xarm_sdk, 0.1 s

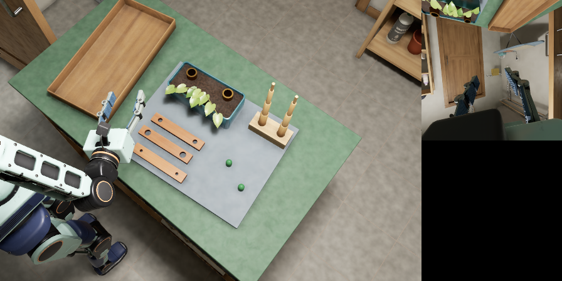R 404 -168 398, 80 54 -27, -59 78 -20, 69. Base. Camera 181 -638 1276, 29 24 -93, 64 -76 0
arm.set_servo_cartesian([404.2, -168.3, 397.8, -143.2, 70.3, -107.7])
arm.set_gripper_position(423)
base.move(0.0, 0.0, 0.0)

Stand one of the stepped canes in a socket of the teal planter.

arm.set_servo_cartesian([428.7, -192.2, 374.2, -126.3, 55.5, -91.8])
arm.set_gripper_position(295)
base.move(0.0, -0.1, 0.0)
